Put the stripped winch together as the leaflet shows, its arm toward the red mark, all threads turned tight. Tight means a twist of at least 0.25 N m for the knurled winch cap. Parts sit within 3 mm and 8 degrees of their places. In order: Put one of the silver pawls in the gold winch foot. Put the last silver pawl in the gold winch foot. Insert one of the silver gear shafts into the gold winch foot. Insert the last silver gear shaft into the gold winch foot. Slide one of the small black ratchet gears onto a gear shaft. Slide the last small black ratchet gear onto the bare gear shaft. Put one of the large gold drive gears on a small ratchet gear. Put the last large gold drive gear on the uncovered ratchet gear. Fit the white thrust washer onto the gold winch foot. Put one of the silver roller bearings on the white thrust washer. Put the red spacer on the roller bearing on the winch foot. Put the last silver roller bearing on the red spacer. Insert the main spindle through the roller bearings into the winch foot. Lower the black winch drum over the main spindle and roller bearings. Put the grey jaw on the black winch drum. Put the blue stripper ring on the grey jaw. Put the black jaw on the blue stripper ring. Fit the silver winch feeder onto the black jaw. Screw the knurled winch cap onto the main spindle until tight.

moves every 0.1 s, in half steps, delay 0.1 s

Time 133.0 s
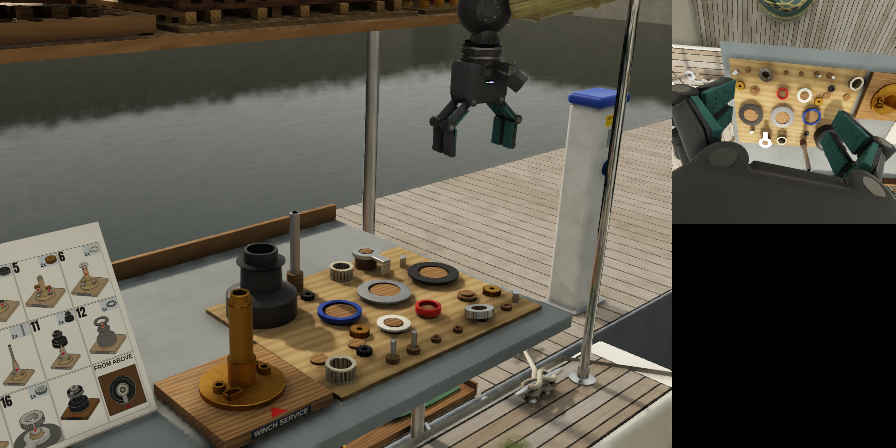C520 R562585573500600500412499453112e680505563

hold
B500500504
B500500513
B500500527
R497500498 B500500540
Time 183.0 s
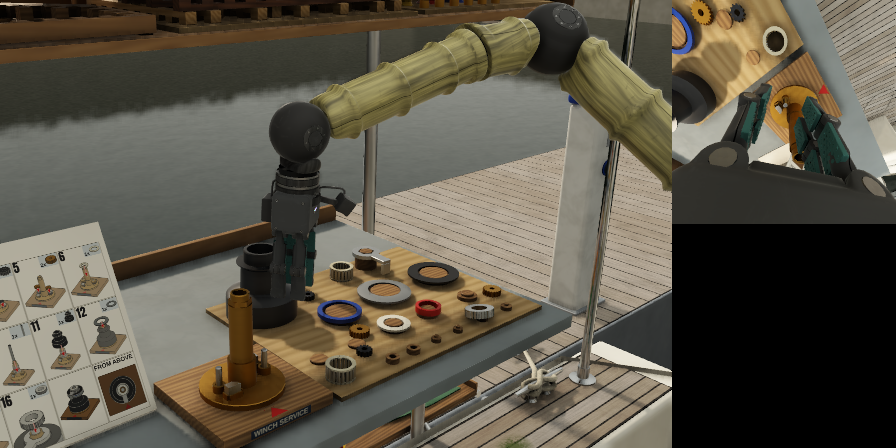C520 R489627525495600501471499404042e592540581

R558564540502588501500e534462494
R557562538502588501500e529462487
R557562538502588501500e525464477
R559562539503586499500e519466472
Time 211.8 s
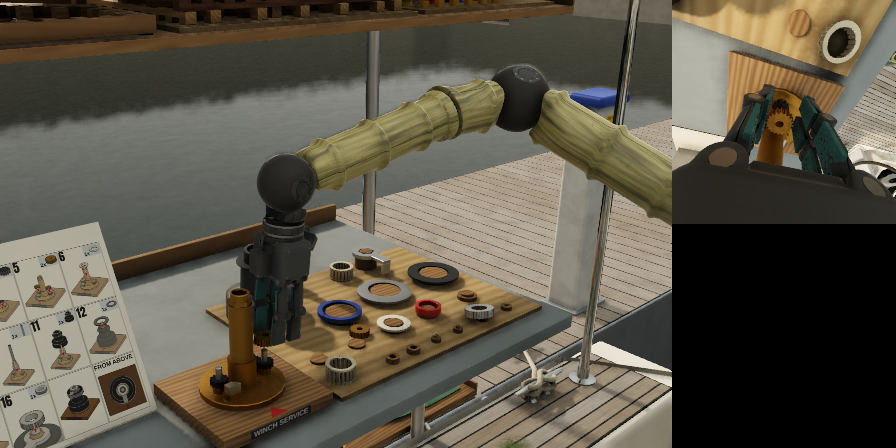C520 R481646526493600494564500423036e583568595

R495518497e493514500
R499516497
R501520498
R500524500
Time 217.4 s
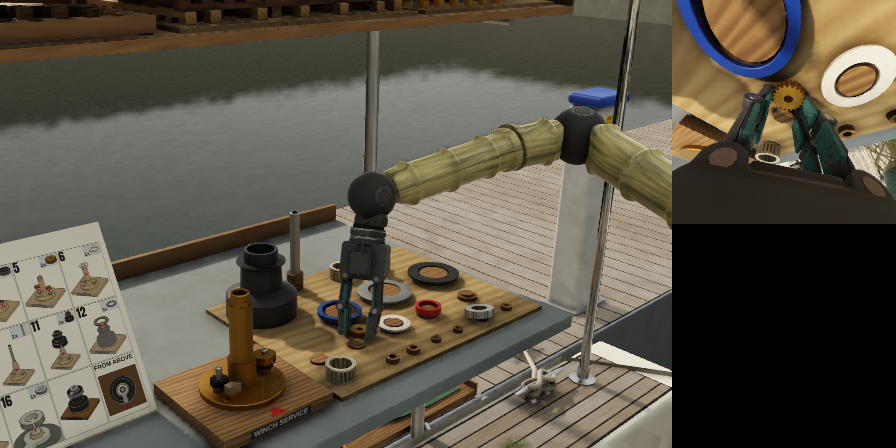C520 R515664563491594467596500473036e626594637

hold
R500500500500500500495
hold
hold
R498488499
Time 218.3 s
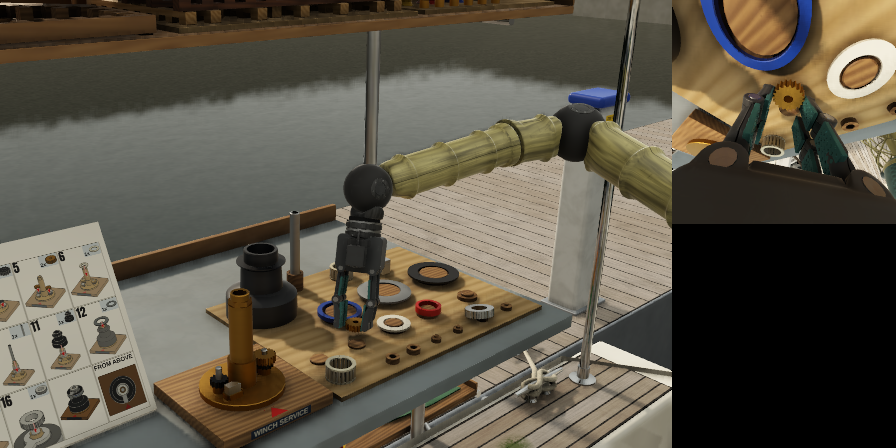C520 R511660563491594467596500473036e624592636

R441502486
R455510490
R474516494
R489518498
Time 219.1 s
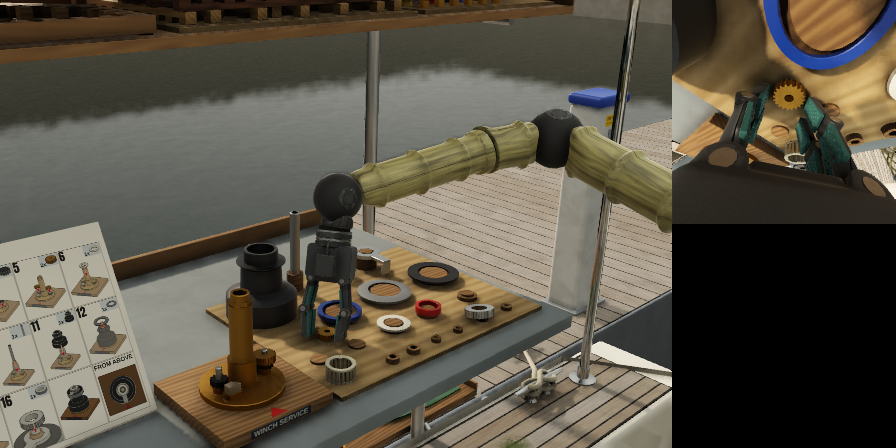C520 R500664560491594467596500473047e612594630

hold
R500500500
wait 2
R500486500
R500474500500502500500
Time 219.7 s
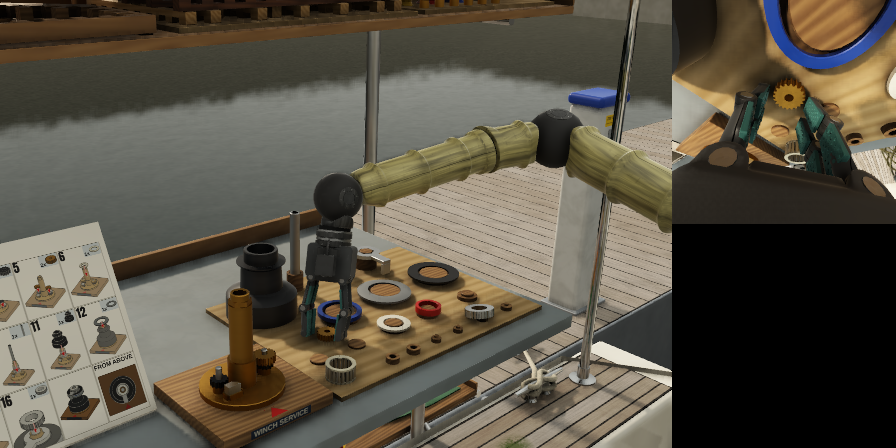C520 R500664560491594467596500473047e613594630

R500464500503508499500
R498464499505516499505e503474495
R496474500512532495500e495464488
R493488500519548490500e484450477
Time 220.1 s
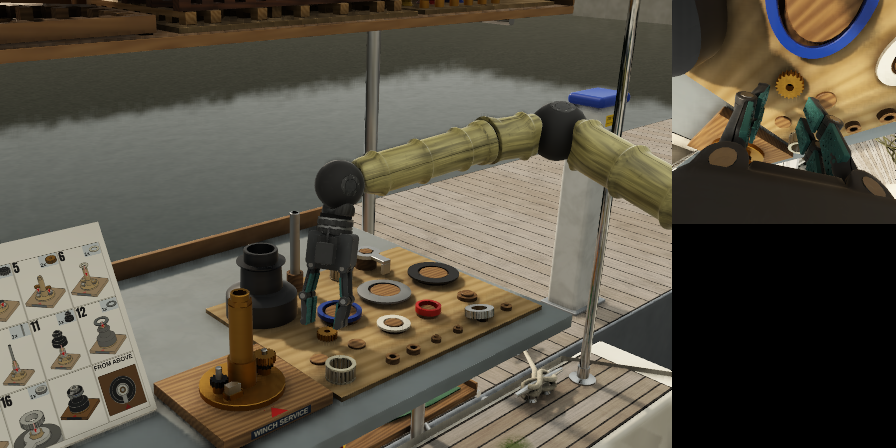C520 R500658561490595470594500467047e613590629

R490496501524562486500e469436461
R488498500524570482500e459436451
R490496501521566480500e457446450
R492498502516556481500e462460455
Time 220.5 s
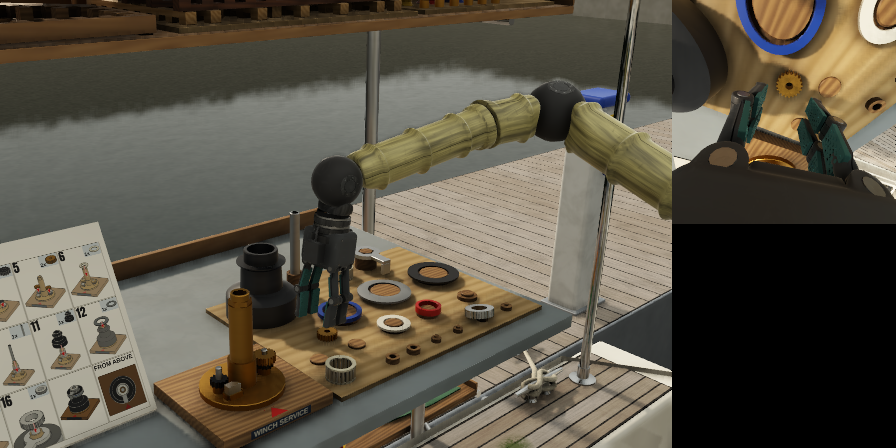C520 R498656561491599489572499430052e608578622

R495506501510540487500
R497514501507524492500
R498518499505512496500
R499516497501504498500
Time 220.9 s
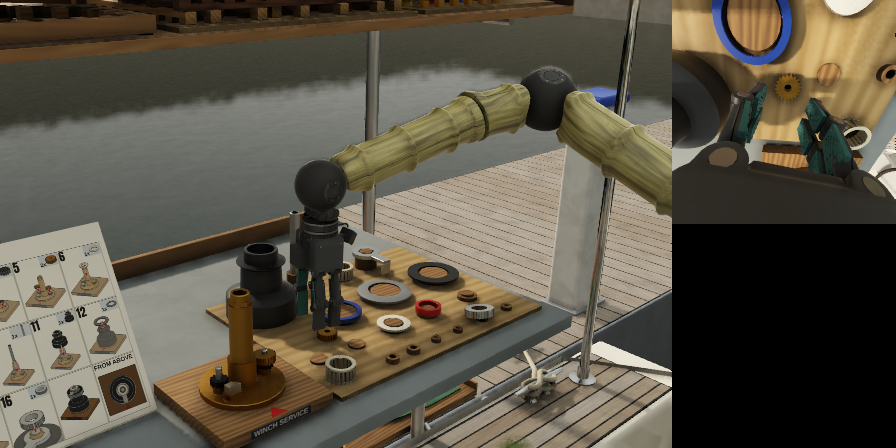C520 R497657562499600499546500411052e601572615

hold
R500502500
hold
hold
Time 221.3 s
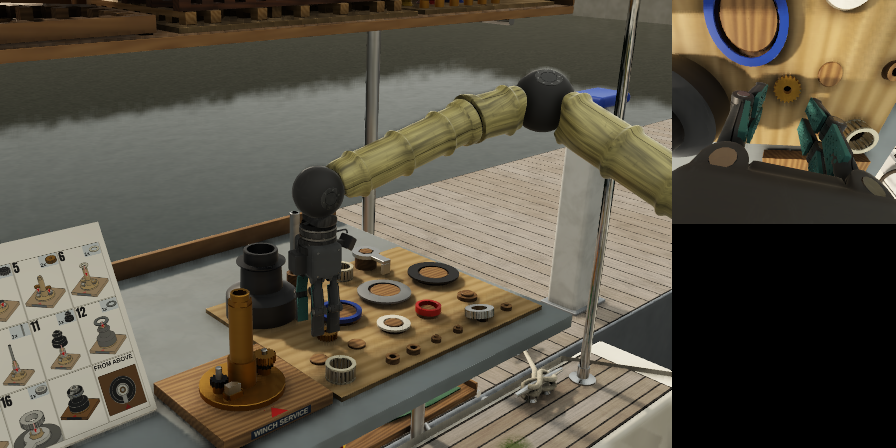C520 R496660562500600500545500411052e600572614

R502508501500502500500
R503516502
R502522504500502500500e499514506
R502522501500502500500e497514505
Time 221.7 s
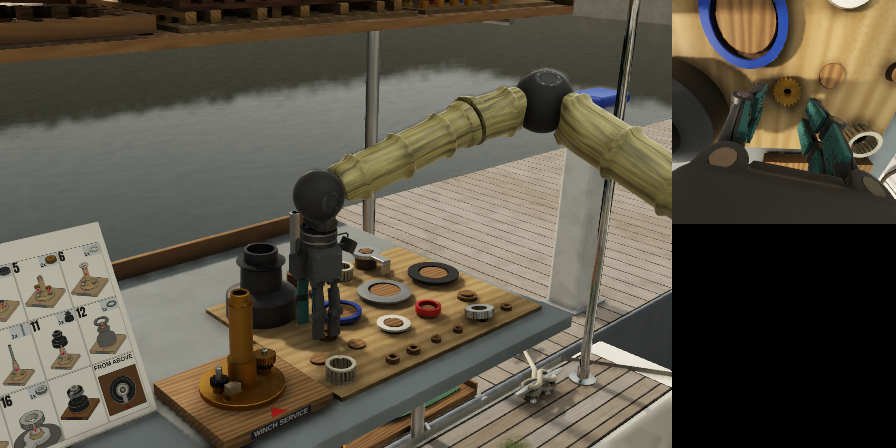C520 R497662562500600500544500410052e600573614

R500518500e496510502
R500512500e497506501
R501506498e497502498
Re500502500
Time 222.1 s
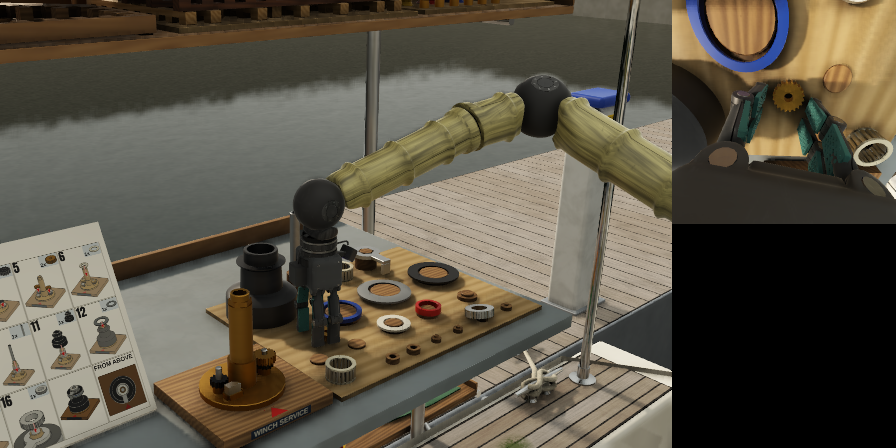C520 R497665562500600500543500410052e600575615

hold
R500500500500500500480
hold
hold
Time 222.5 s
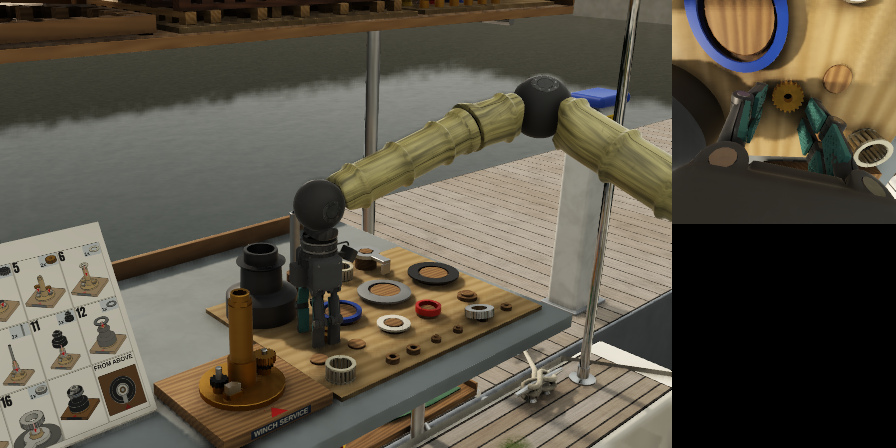C520 R497666562500600500543500410047e600576615

hold
hold
hold
R500484500500500500495
R500466500
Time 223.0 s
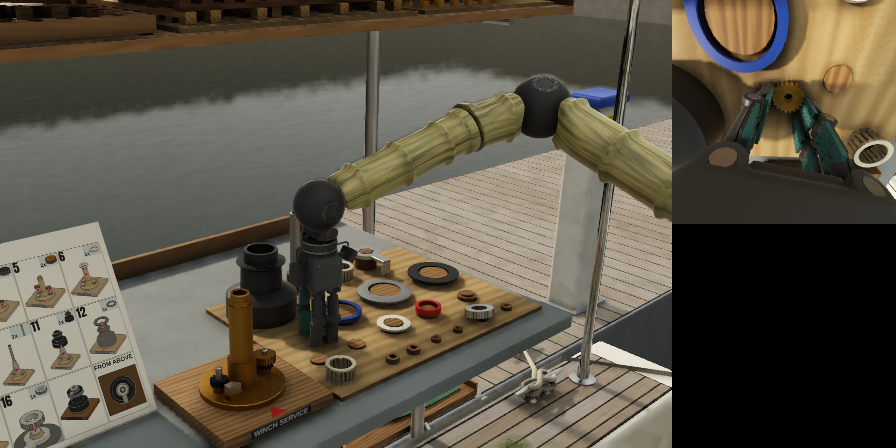C520 R497665562500600500543500410036e600576615

R501438498e511474497
R499416497e513466494
R497400494e511458488
R492398486501496498500e504460481
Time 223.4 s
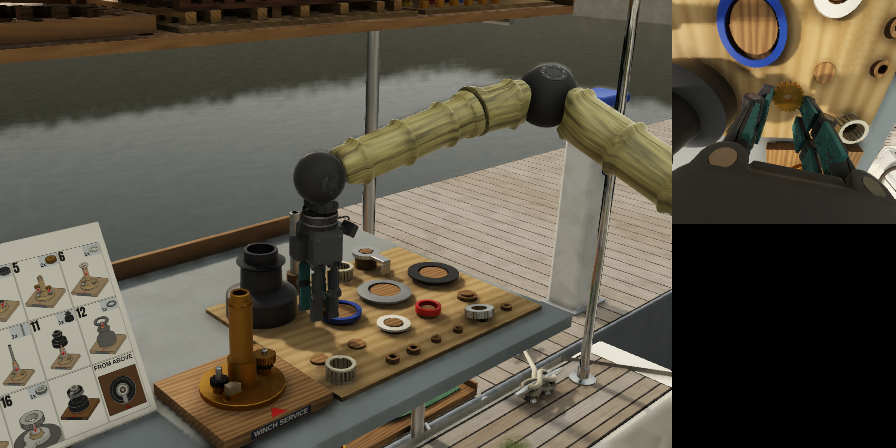C520 R497651562500600500543500410036e602570615

R481404468501486498500e488464470
R466412450500478500500e471470458
R453426426500470500500e452478444
R440440408500462500500e435488430
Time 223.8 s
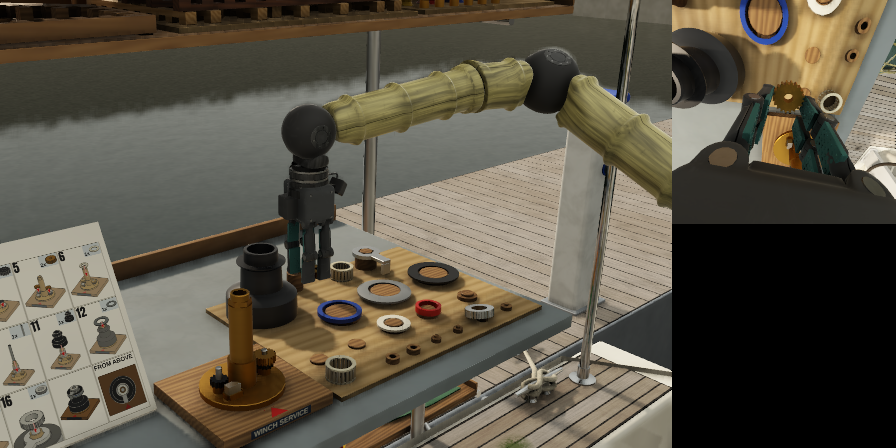C520 R491630554500600500554500416036e600562608

R434452399500458500500e426494420
R432454398502458501500e426498416
R433454396502456501500e428502409
R433454396499456502500e432502402
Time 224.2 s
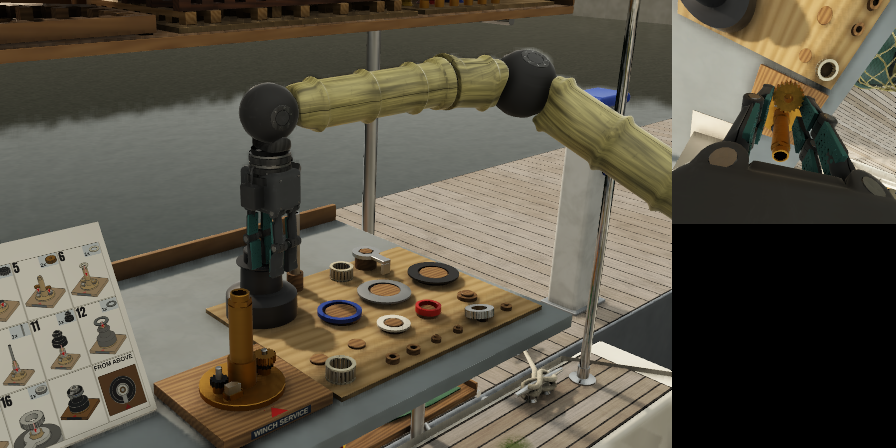C520 R477619532501600500577500436036e585561592

R434456399499458502500e437504401
R438460404499460502500e441508399
R449476420500468500500e452512412
R462498438500476500500e467514434
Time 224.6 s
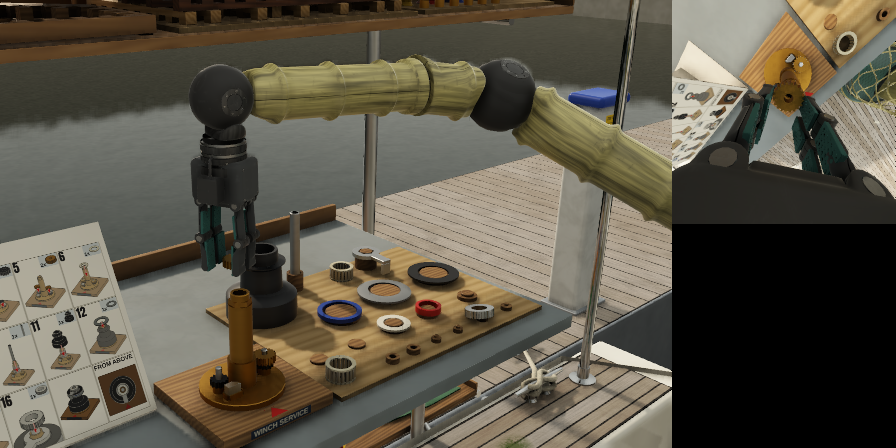C520 R463610511501600500593499463036e570562570

R475528463499484502500e477520468
R486558480499490502500e484532495
R495578493e489534512
R498588499e492534518
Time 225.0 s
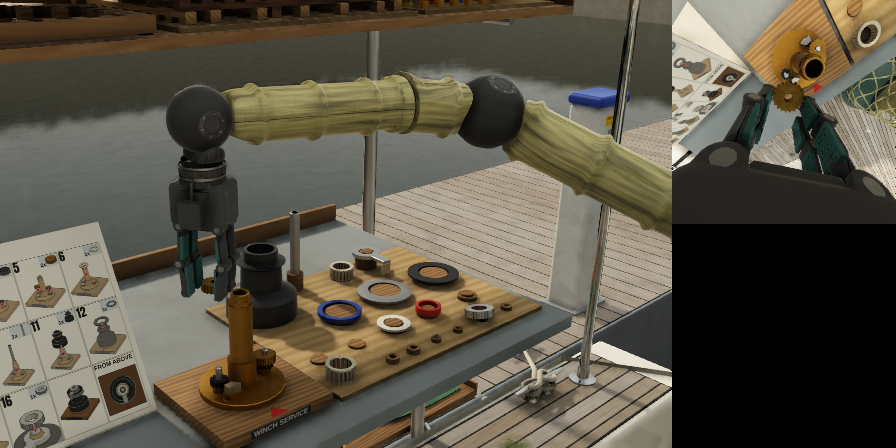C520 R458619504501600500596499474036e564567560

R501590498e492538518
R500586500e493538517
R501574503e494532515
R501556503e496526511
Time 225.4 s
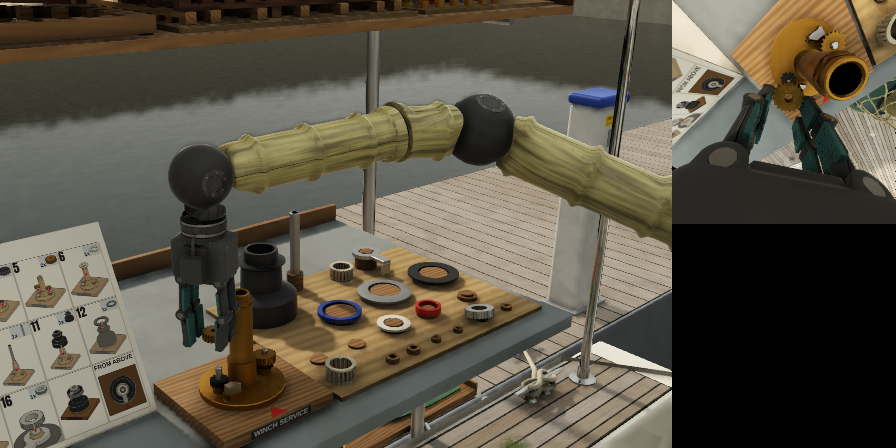C520 R458638504501600500596499474036e562575564

R502538501
R502522501
R500508500
hold
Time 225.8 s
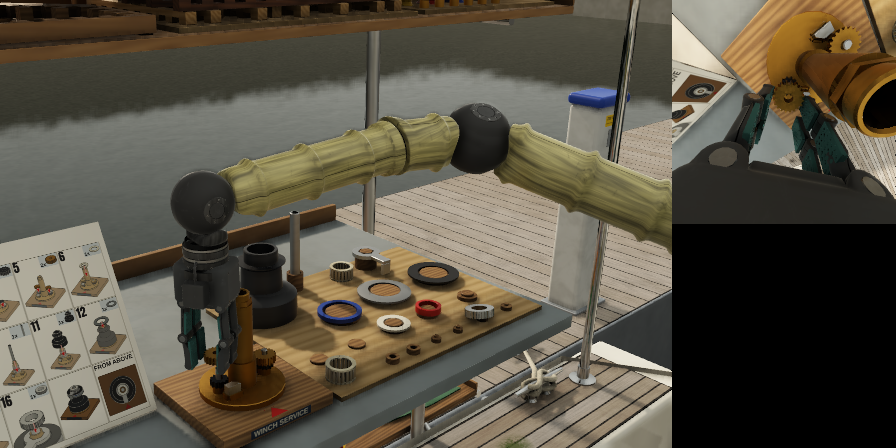C520 R458646504501600500596499473036e561579565

hold
R503508499
R506516501
R503518502
R501514503
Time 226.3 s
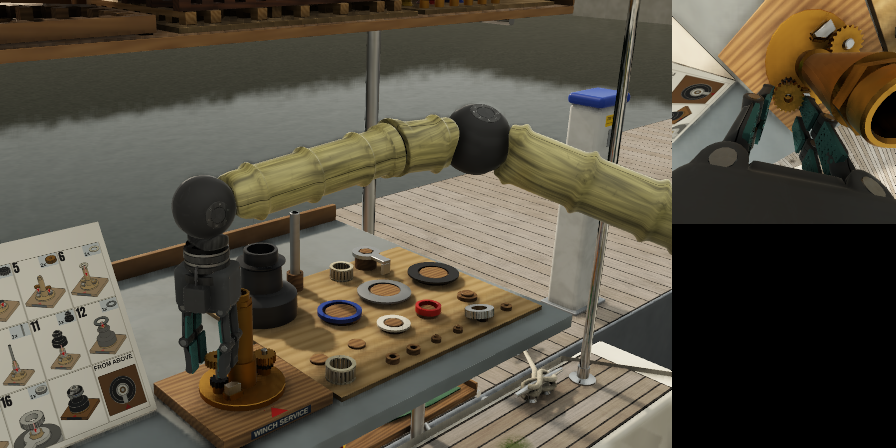C520 R459647504500600500596499473036e561579566

R500518500
R501522498501500503500
R501520498
R500512500500500500500
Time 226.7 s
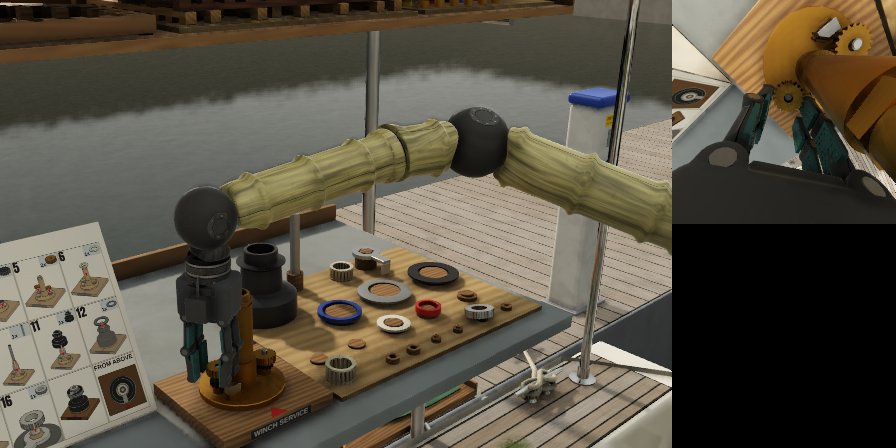C520 R459652504500600500596500473036e561581567

hold
hold
hold
R503500499500500500510
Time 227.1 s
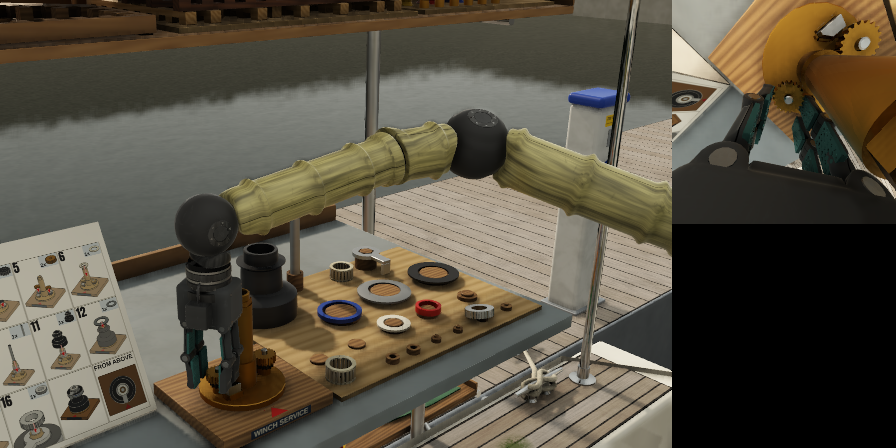C520 R459653504500600500596500473036e561582567

R500500500500500500508
R500498500e499506502
hold
hold
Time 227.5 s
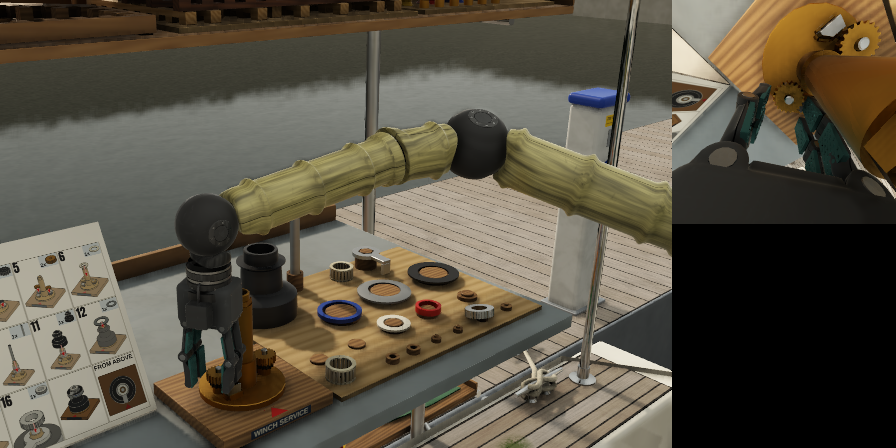C520 R459653504500600500596500473044e561582567

hold
R500486500
R504472498500500500532
R518464492503500499500
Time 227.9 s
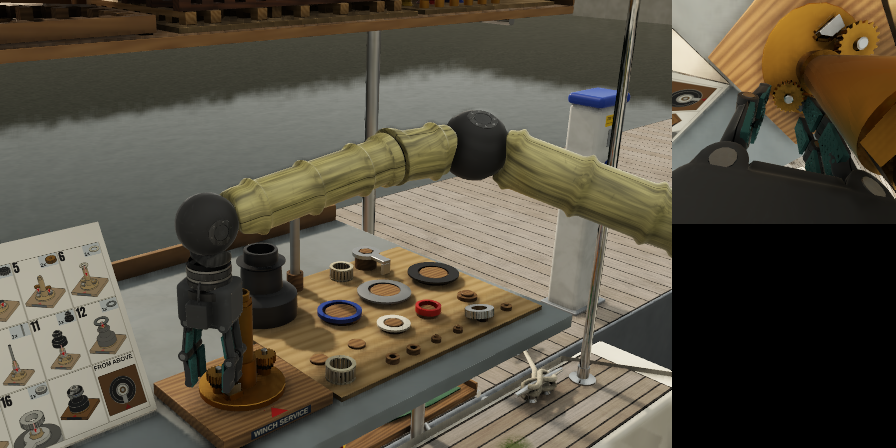C520 R459652504500600500596500473044e561582567

R540470484503498499500e514472513
R568484470505496499500e522468522
R596496459508496498500e525462524
R617502450511496497500e527458521
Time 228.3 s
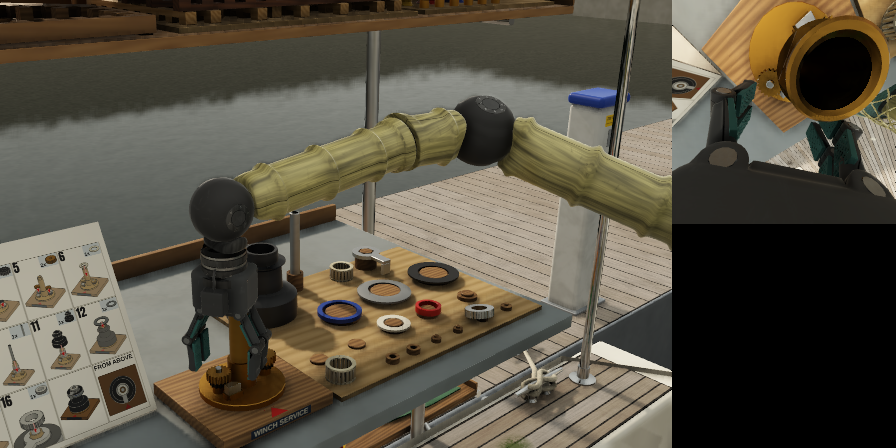C520 R467647501500600502597500475076e564575569

R624502450511494497500e528454516
R625506468512492495500e529454514
R619506495515492495500e531456518
R603506534519490495500e535462527
